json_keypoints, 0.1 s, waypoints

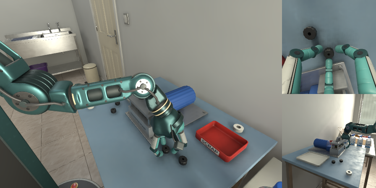R 539 206 21, 0 0 -100, -100 1 0, 35, tips 0 -26 153, 22 13 152, -22 13 153. Base. Camera 591 -112 435, -32 79 -52, 94 33 -6
{"arm": {"points": [538.0, 206.4, 141.3, 565.9, 205.8, 21.4, 511.1, 206.2, 21.2], "thumb": [0.0, -25.6, 152.8], "index": [22.2, 12.8, 152.1], "middle": [-22.4, 12.9, 152.7]}, "base": [0.0, 0.0, 0.000]}

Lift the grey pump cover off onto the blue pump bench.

{"arm": {"points": [538.1, 206.5, 152.7, 566.0, 205.9, 32.8, 511.2, 206.3, 32.6], "thumb": [0.0, -25.8, 152.8], "index": [22.3, 13.0, 152.0], "middle": [-22.9, 13.1, 152.9]}, "base": [0.1, 0.0, 0.000]}
